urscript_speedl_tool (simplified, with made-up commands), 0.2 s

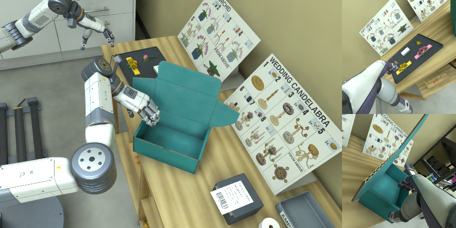R -9 767 609, 24 97 -7, 93 -25 -27, 74, tips 15 2 125, 21 91 126, 4 91 126, -13 92 122, -27 92 108. L -214 740 931, 0 100 0, -94 0 -35, 96, tips 15 12 123, 21 -106 124, 4 -106 125, -13 -107 122, -28 -104 102. Base. Camera 1718, 9 77 63, 99 -11 0

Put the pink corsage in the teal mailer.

right: speedl(in_tool([0.000, 0.009, -0.035, 0.00, 0.00, 0.00]), a=5)
right: rq_move(59)
right: set_thumb([0.000, 0.000, 0.000])
right: set_index([0.000, 0.000, 0.000])
right: set_middle([0.000, 0.000, 0.000])
right: set_ring([0.000, 0.000, 0.000])
right: set_little([0.000, 0.000, 0.000])
left: speedl(in_tool([0.000, 0.000, 0.000, 0.00, 0.00, 0.00]), a=5)
left: rq_move(0)
left: set_thumb([0.000, 0.000, 0.000])
left: set_index([0.000, 0.000, 0.000])
left: set_middle([0.000, 0.000, 0.000])
left: set_ring([0.000, 0.000, 0.000])
left: set_little([0.000, 0.000, 0.000])
set_base([0.000, 0.000, 0.00])
